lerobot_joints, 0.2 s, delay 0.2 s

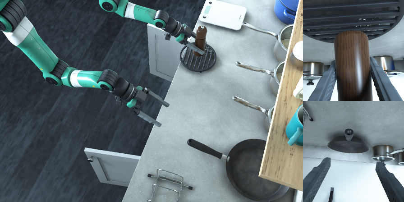R joints 0 13 100 0 -55 0, 535 -200 197, 84 0 -54, 0 100 0, 80. L joints 6 23 58 0 -26 0, 576 256 86, 82 8 -56, -10 100 0, 51. Torso joints 554. Base. Camera 746 -786 1358, -20 47 -86, 94 35 -3
{"right_j1.pos": 0.0, "right_j2.pos": 12.9, "right_j3.pos": 99.7, "right_j4.pos": -0.1, "right_j5.pos": -55.0, "right_j6.pos": 0.1, "right_grip.pos": 100, "left_j1.pos": 5.7, "left_j2.pos": 23.1, "left_j3.pos": 58.4, "left_j4.pos": 0.2, "left_j5.pos": -25.6, "left_j6.pos": -0.2, "left_grip.pos": 63, "t1.pos": 553.9, "forward.pos": 0.0, "left.pos": 0.0, "turn_left.pos": 0.0}

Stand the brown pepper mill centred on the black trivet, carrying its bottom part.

{"right_j1.pos": 0.0, "right_j2.pos": 12.9, "right_j3.pos": 99.7, "right_j4.pos": 0.0, "right_j5.pos": -55.0, "right_j6.pos": 0.0, "right_grip.pos": 100, "left_j1.pos": 5.5, "left_j2.pos": 23.5, "left_j3.pos": 56.5, "left_j4.pos": -0.3, "left_j5.pos": -24.1, "left_j6.pos": 0.3, "left_grip.pos": 51, "t1.pos": 554.0, "forward.pos": 0.0, "left.pos": -0.8, "turn_left.pos": 0.0}
